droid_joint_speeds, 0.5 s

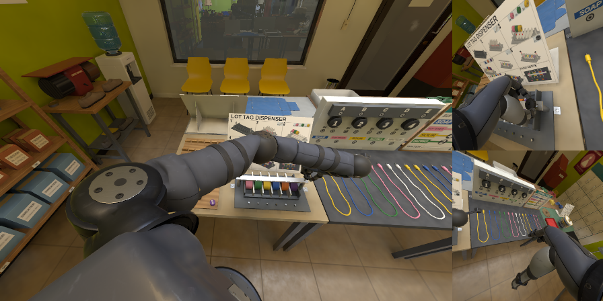R joints 110 54 -73 103 -99 95 -133, 533 -257 504, 0 0 -100, 100 0 0, 96, tips 15 -12 123, 21 106 124, 4 106 125, -13 107 122, -28 104 102. L joints 75 1 -92 51 49 -100 124, 642 84 121, 0 0 -100, -30 -95 0, 12, tips 15 -29 124, 16 -66 125, 6 -46 63, -10 -43 56, -22 -42 51. Torso joints 768. Base. Head 46 45. Camera 107 57 681, 49 50 -71, 72 -70 0

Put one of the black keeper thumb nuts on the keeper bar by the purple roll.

[0.00, 0.00, 0.00, 0.00, 0.00, 0.00, 0.00, 0.00, 0.000, 0.000, 0.000, 0.000, 0.000, 0.000, 0.000, 0.000, 0.000, 0.000, 0.000, 0.000, 0.000, 0.000, 0.000, -0.02, -0.05, 0.00, -0.09, -0.02, 0.04, -0.02, 1.00, 0.000, 0.000, 0.000, 0.000, 0.000, 0.000, 0.000, 0.000, 0.000, 0.000, 0.000, 0.000, 0.000, 0.000, 0.000, 0.000, 0.000, 0.000, 0.000, 0.00, 0.00]
